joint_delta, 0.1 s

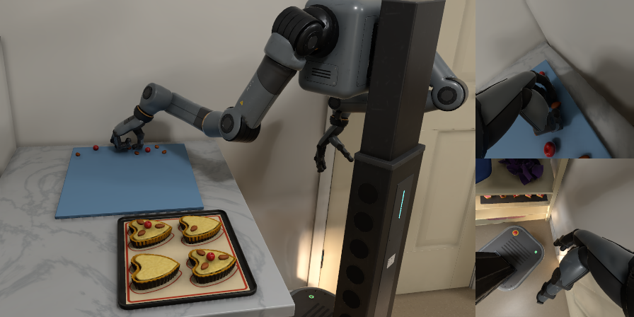R joints -55 11 -25 135 1 -76 1, 151 -183 782, -54 4 -84, 83 20 -52, 96, tips 17 -13 122, 29 106 123, 6 107 125, -18 107 121. L joints 20 13 -8 74 -12 -69 68, 641 328 829, 7 -12 -99, -64 -77 5, 11, tips 17 -27 108, 26 -65 109, 6 -44 75, -13 -40 66. Torso joints 728. Base. Camera -616 1225 1432, 60 -70 -38, -75 -67 4

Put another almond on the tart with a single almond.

L500500500500500500500493t500495500i499505500m500500500r500500500 B500500500
